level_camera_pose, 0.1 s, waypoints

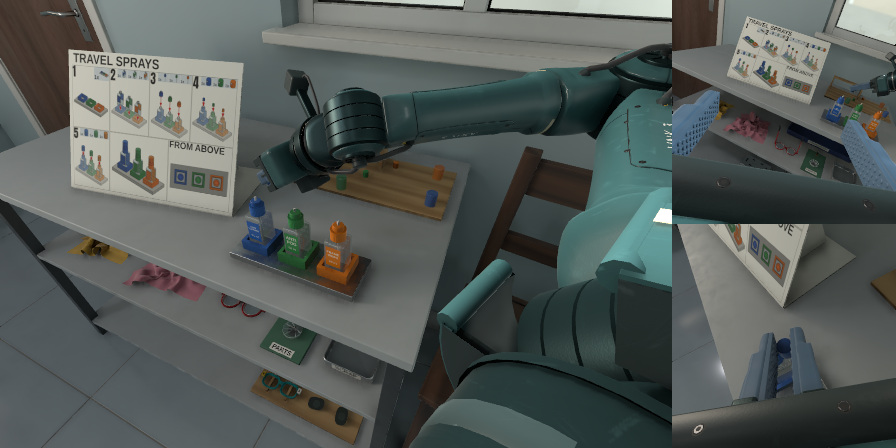R -103 269 442, -59 60 54, 68 0 74, 13. L -441 148 -56, 6 7 100, 100 -3 -6, 110. Base. Head -41 40. Camera 432, 0 64 77, 100 0 0
R474567361441560554568500574013 L390537236506507600600497494110 B500500500 E500500

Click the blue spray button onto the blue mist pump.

R473567355440560553566500575000 E501500
